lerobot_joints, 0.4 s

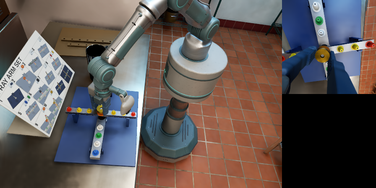R joints -51 46 82 0 52 -20, 431 503 1008, 0 0 -100, -94 33 0, 36. Torso joints 280. Base. Camera 262 1022 1777, 3 -65 -76, -98 -15 10
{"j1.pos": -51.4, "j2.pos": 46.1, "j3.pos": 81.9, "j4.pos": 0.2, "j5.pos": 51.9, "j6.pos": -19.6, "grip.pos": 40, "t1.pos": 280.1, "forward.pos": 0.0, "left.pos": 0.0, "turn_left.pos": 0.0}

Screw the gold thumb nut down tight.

{"j1.pos": -51.4, "j2.pos": 48.2, "j3.pos": 77.7, "j4.pos": -0.2, "j5.pos": 54.2, "j6.pos": 32.5, "grip.pos": 27, "t1.pos": 280.2, "forward.pos": 0.0, "left.pos": -0.1, "turn_left.pos": 0.0}
